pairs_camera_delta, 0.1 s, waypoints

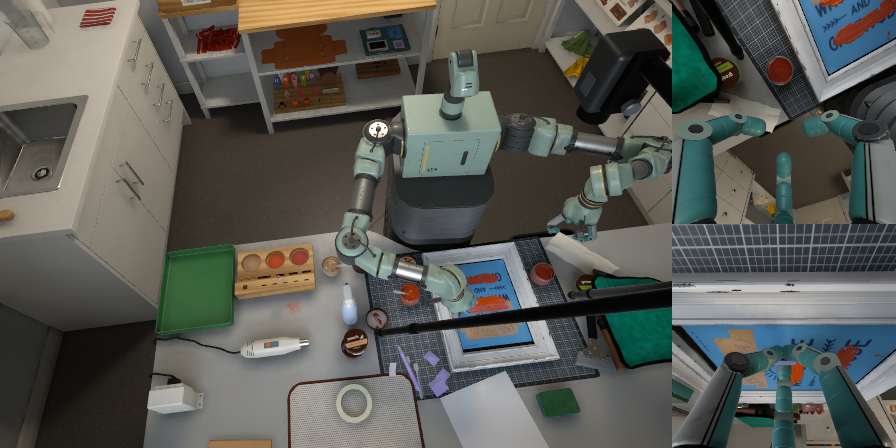R 399 264 1267, 41 46 79, 37 -87 32, 1, tips 0 -8 146, 6 1 146, -10 6 147. L 683 19 1191, 6 53 84, -99 12 0, 44, tips 0 30 133, 26 -15 133, -26 -15 133. Base. Camera 1280, -7 -53 -84

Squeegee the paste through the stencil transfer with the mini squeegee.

R: position x=-19 y=-3 z=-10 rotation rx=+0.3 ry=-0.4 rz=-0.1 grip=+7 thumb thumb_x=+0 thumb_y=+15 thumb_z=-9 index index_x=-19 index_y=-9 index_z=-14 middle middle_x=+22 middle_y=-13 middle_z=-16 | L: position x=+0 y=+0 z=+1 rotation rx=-0.1 ry=-0.2 rz=+0.3 grip=+1 thumb thumb_x=+0 thumb_y=+0 thumb_z=+0 index index_x=+0 index_y=+0 index_z=+0 middle middle_x=+0 middle_y=+0 middle_z=+0 | base forward=+0 left=-1 turn_left=+0.0
